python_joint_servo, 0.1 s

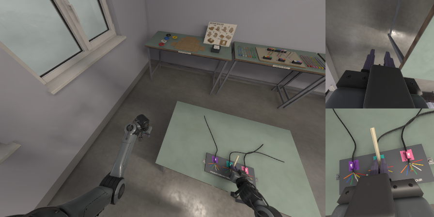R joints 16 66 -65 101 7 -33 77, 479 -383 59, 71 -2 -71, -2 -100 0, 8. L joints 13 -3 11 84 -35 -98 26, 499 252 67, 0 0 -100, 1 -100 0, 30. Torso joints 542. Base. Camera 229 24 866, 55 19 -81, 33 -94 0
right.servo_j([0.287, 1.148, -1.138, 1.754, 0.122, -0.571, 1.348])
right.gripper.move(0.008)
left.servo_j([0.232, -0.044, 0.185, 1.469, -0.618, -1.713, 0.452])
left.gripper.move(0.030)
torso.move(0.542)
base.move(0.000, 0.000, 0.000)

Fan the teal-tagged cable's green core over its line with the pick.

right.servo_j([0.285, 1.147, -1.142, 1.739, 0.122, -0.538, 1.332])
right.gripper.move(0.000)
base.move(0.000, 0.000, 0.001)
